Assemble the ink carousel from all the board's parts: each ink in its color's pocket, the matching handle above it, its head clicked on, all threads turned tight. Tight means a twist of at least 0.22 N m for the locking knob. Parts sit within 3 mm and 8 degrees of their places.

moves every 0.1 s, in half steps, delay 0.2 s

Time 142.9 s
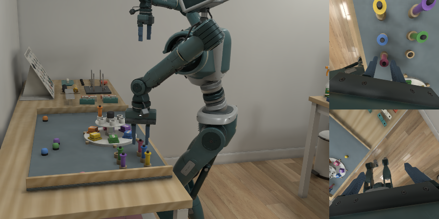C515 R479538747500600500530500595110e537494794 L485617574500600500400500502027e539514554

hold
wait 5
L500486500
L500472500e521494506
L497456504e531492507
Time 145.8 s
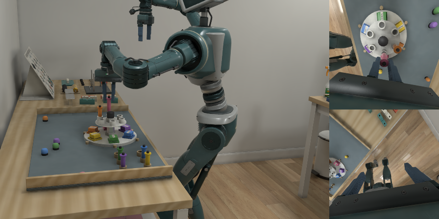C515 R479538747500600500530500595110e537493794 L447593631499600500400499501022e480551565

hold
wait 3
L502502500
L502506500
L500508500
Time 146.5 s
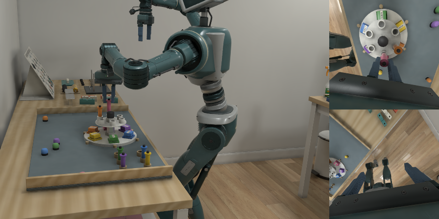C515 R479538747500600500530500595110e537493794 L448594631499600500400499501022e481551565

L500508498
L500508500
L500510500
L500510500
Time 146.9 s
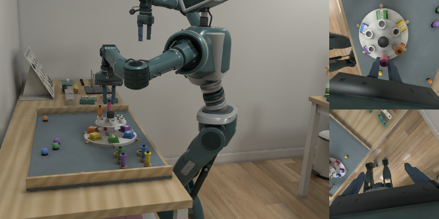C515 R479538747500600500530500595110e537493794 L448595631499600500400499501022e481551564

L500508500
L500508500
L500510500
L500510500
